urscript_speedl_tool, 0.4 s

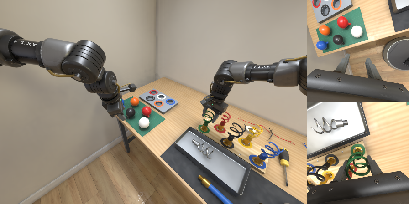R 318 463 453, 0 100 0, -59 0 81, 53. L -143 361 382, 9 94 32, 23 29 -93, 48. Base. Camera 582, 0 61 79, 100 0 0

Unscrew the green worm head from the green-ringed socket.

speedl(in_tool([0.000, 0.000, -0.001, 0.00, 0.00, 0.56]), a=5) # right
rq_move(94) # right
speedl(in_tool([0.000, 0.000, 0.000, 0.00, 0.00, 0.00]), a=5) # left
rq_move(145) # left
set_base([0.000, 0.000, 0.000])
